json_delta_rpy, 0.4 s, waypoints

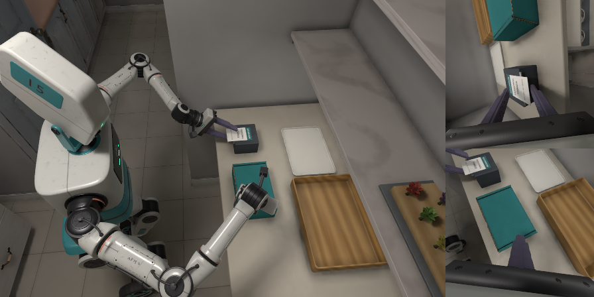R 598 -230 146, 29 30 -91, 72 -70 0, 0. L 600 159 92, 80 -14 -58, -57 10 -82, 58. Base. Camera 335 -635 1089, 17 58 -80, 96 -27 1

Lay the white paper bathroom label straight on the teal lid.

{"right": {"position": {"x": -0.1, "y": 0.0, "z": 0.1}}, "left": {"position": {"x": -0.4, "y": 0.4, "z": 0.1}, "grip": 0.14}}
